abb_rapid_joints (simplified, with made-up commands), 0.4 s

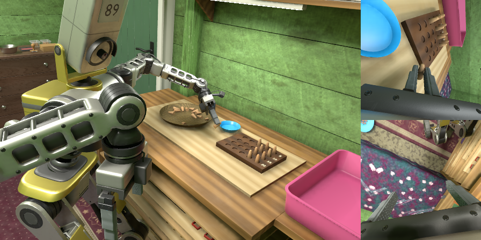R joints 159 75 -131 117 -65 106 -141, 318 -346 254, 0 0 -100, 0 100 0, 110. L joints 86 97 -104 90 -32 51 -21, 418 446 80, 54 -60 -59, 2 -69 72, 15. Torso joints 341. Base. Camera 487 -716 636, -18 88 -43, 97 23 6
T_ROB_R: MoveAbsJ [158.6,75.4,-131.3,117.1,-64.9,106.4,-140.6], v10, fine, tool0;
T_ROB_R: g_MoveTo 110.0;
T_ROB_L: MoveAbsJ [86.0,96.5,-103.9,90.1,-31.7,51.3,-21.2], v10, fine, tool0;
T_ROB_L: g_MoveTo 14.7;
Set_torso [341.2];
Set_base [0.0,0.0,0.0];

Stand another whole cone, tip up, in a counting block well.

T_ROB_L: MoveAbsJ [83.7,84.0,-105.9,80.7,-15.3,47.7,-63.3], v200, fine, tool0;
T_ROB_L: g_MoveTo 11.2;
